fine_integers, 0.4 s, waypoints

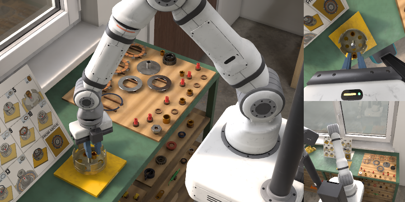R 445 224 109, 0 0 -100, -50 -86 0, 18. Base. Camera -191 1011 1192, 37 -65 -66, -86 -51 2
44489,22446,10948,30298,-8173,-30,1774,0,0,0

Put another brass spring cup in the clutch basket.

44570,22570,9574,30340,-8214,-13,986,1,-4,5
